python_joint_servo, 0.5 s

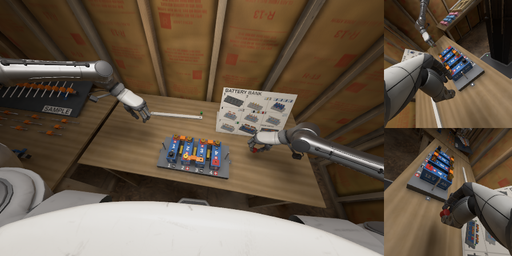R joints 20 76 -49 125 78 -39 -28, 453 -301 135, 1 0 -100, 33 95 0, 14, tips 16 33 134, 26 63 136, 7 63 135, -11 47 61. L joints 73 81 -86 114 128 -52 -73, 506 299 263, 0 0 -100, 20 98 0, 28, tips 15 -28 134, 26 -72 135, 7 -73 135, -11 -44 71. Torso joints 923. Base. Head 5 55. Camera 127 6 760, 57 5 -82, 9 -100 0
right.servo_j([0.342, 1.327, -0.861, 2.186, 1.359, -0.684, -0.486])
right.gripper.move(0.014)
right.move_thumb(0.016, 0.033, 0.134)
right.move_index(0.026, 0.063, 0.136)
right.move_middle(0.007, 0.063, 0.135)
right.move_ring(-0.011, 0.047, 0.061)
left.servo_j([1.270, 1.417, -1.496, 1.994, 2.231, -0.908, -1.268])
left.gripper.move(0.028)
left.move_thumb(0.015, -0.028, 0.134)
left.move_index(0.026, -0.072, 0.135)
left.move_middle(0.007, -0.073, 0.135)
left.move_ring(-0.011, -0.044, 0.071)
torso.move(0.923)
base.move(0.000, 0.000, 0.000)
head.move(0.093, 0.961)

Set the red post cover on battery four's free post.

right.servo_j([0.495, 1.168, -0.952, 2.360, 1.296, -0.906, -0.476])
right.gripper.move(0.000)
right.move_thumb(0.016, 0.046, 0.130)
right.move_index(0.024, 0.055, 0.133)
right.move_middle(0.006, 0.058, 0.133)
left.servo_j([1.270, 1.417, -1.496, 1.994, 2.231, -0.907, -1.269])
left.move_middle(0.006, -0.073, 0.135)
left.move_ring(-0.011, -0.044, 0.070)
head.move(0.095, 0.961)
